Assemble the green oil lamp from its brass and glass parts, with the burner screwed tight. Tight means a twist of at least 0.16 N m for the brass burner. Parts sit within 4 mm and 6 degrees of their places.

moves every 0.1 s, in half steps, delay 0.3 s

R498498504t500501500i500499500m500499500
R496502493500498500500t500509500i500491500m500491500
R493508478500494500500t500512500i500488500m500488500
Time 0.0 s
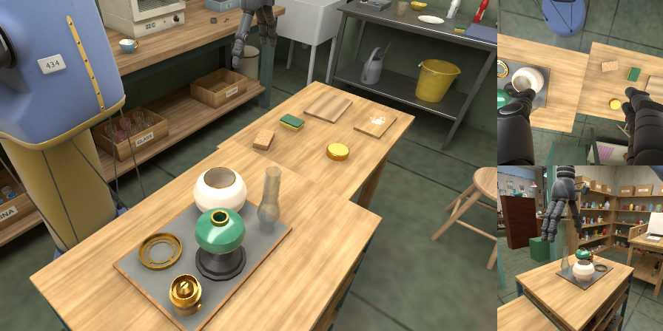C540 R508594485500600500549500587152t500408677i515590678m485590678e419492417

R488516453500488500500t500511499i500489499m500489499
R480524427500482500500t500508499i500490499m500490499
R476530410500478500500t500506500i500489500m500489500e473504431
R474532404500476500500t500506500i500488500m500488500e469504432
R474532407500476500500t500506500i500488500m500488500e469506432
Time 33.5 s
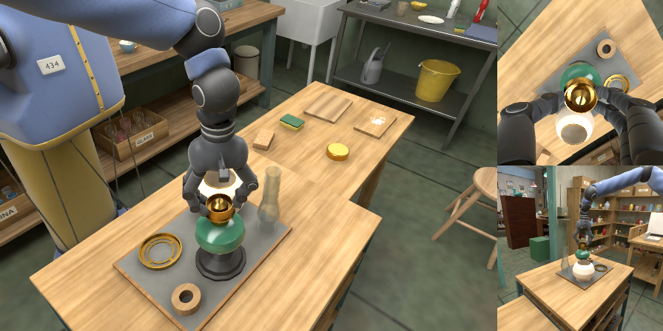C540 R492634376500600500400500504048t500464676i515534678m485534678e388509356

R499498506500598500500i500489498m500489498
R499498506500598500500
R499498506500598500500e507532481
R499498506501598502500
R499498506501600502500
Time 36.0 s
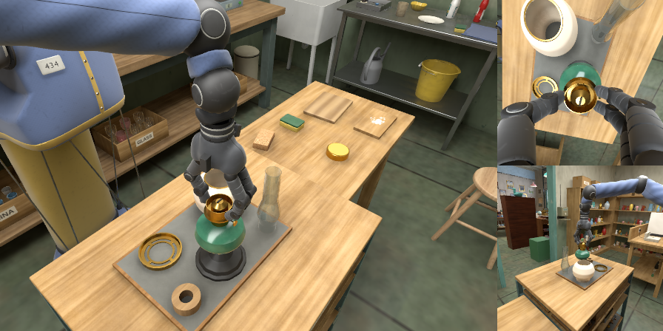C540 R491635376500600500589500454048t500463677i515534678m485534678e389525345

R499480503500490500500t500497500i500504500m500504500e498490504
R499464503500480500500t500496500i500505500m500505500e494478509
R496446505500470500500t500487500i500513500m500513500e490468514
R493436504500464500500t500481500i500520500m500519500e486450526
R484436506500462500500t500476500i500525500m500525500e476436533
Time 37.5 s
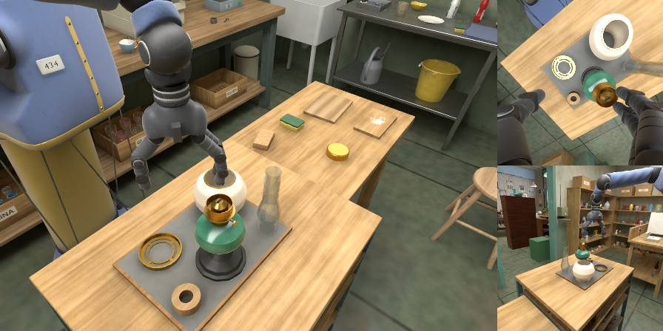C540 R470621378500600500595500530124t500426676i515573678m485573678e368508345

R461548507501464502500
R466552506500466500500
R467556505500470500500e491524480
R467570505500484500500e498532479
R473584506e508544476
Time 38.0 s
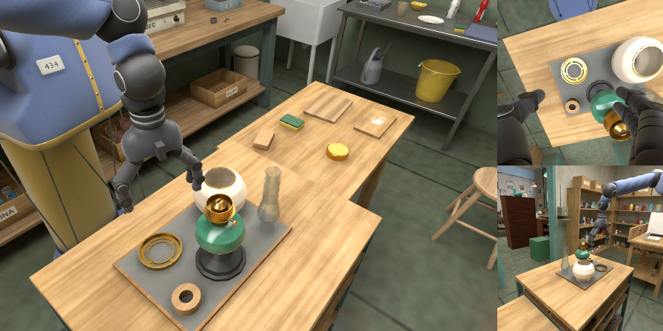C540 R459634378500600500580500561124t500426676i515573678m485573678e362515339

R482598505500500500500e519556475
R492602503e529560475
R497600502e532558479
R499586503e527556482
R498564504e513560477
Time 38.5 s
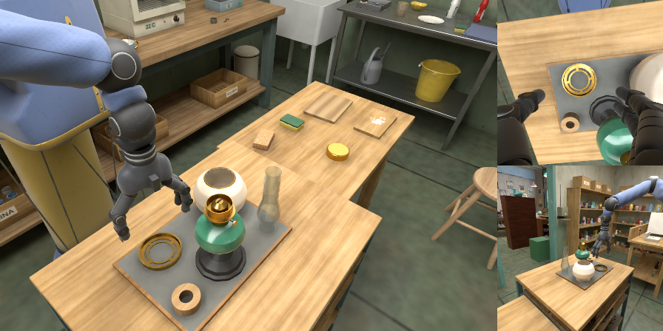C540 R453658379500600500575500566124t500426676i515573678m485573678e366526333

R497538502e505562475
R497520502e499552477
R498512501e496540483
Re496522491
hold
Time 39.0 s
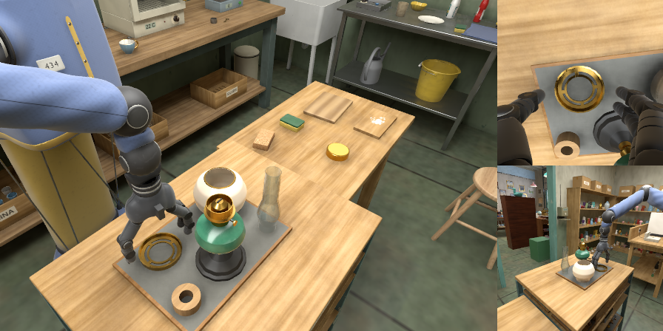C540 R453674379500600500575500566124t500426676i515573678m485573678e370540328

hold
hold
R499498503
R499502503
R498506504t500505500i500495500m500495500
R498508504t500506500m500494500
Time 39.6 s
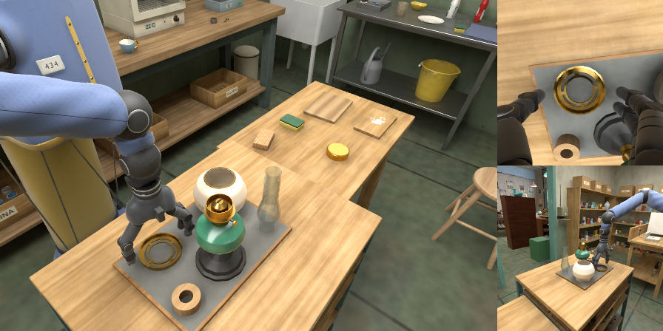C540 R453675379500600500575500566124t500426676i515573678m485573678e370542327

R498508504i500494500m500494500
R498508504i500495500m500495500
R497510502
R498510501t500502500
R499508503t500503500
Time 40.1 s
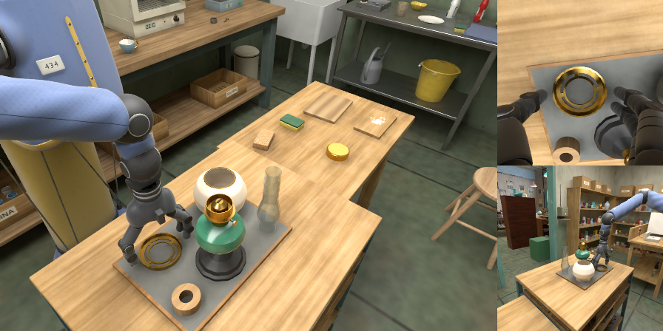C540 R453678379500600500575500566112t500431676i515566678m485566678e371544327

R499508503t500502501i500496501m500496501e501518494
R499508503t500502500i500499500m500499500e498528489
R499508503t500501500e497532488
R499508503e498532489
R499498503e500502500
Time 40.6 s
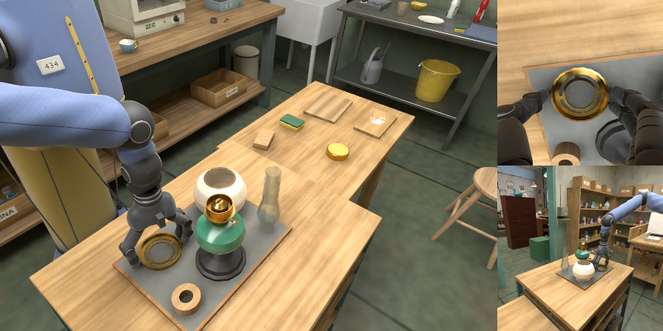C540 R453681379500600500575500566106t500434677i515563678m485563678e371547326

Ri500502500m500502500
hold
hold
hold
hold
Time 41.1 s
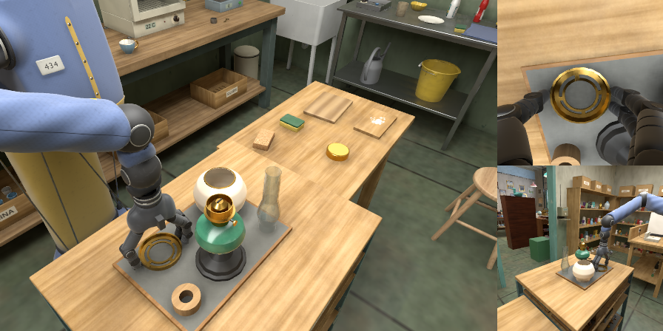C540 R453682379500600500575500566106t500435676i515563678m485563678e371549326

R499496503t500504500i500496500m500496500
Rt500506500i500494500m500494500
hold
Ri500497501m500497501
Rt500514501i500489501m500489501
Rt500524499i500482500m500482500
R499496503t500525498i500481499m500481499
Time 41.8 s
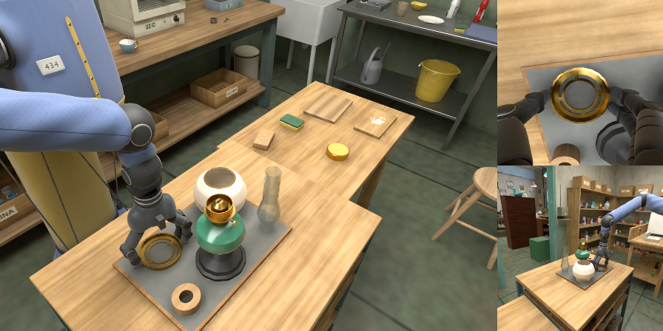C540 R453682379500600500575500566101t500437676i515561678m485561678e371548326

R499482503t500524498i500481499m500481499
R499462503t500522499i500482500m500482500
R499432503t500519499i500484499m500484499
R498408504t500518500i500486500m500486500e473454506
R501394504t500516500i500487500m500487500e475444512
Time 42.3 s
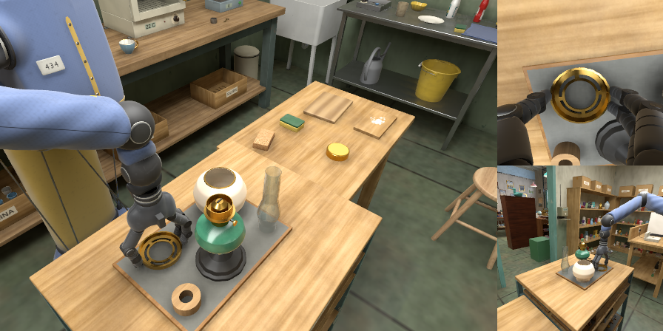C540 R453678379500600500575500566098t500439677i515560678m485560678e370547326

R504388502t500515500i500488500m500489500e476446514
R513390501t500514500i500489500e482450517
R522392500t500513500i500490500m500490500e490450521
R534396501e503452527
R548402499m500491500e517438539
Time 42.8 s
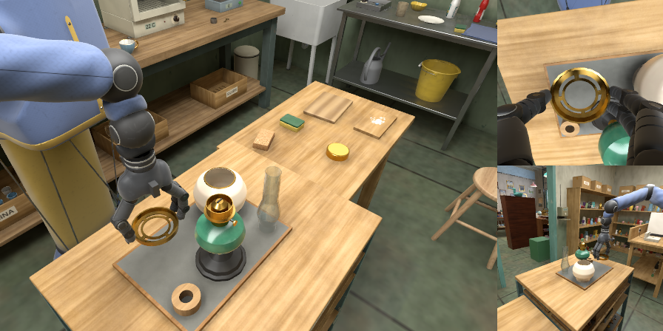C540 R455648379501600500575499566099t500438677i515560678m485560678e363532329

R564412498t500512500i500491500e531426554
R578424498e546442554
R590446495e563470547
R598466492e574488542
R592490494e577504535
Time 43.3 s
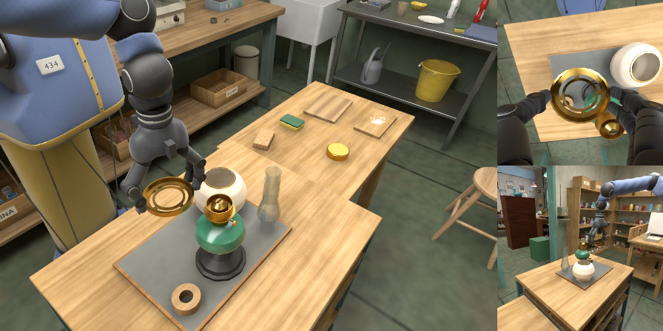C540 R469626378500600500575500566099t500438677i515560678m485560678e368515341

R579510495e568514526
R549524498
R518526502
R501520502
R499510503
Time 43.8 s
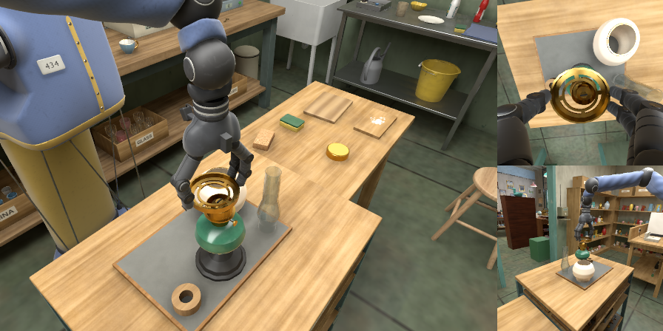C540 R491625376499600500575500566099t500438677i515560678m485560678e386515350

R499504506
R499502506
R499500503
hold
hold
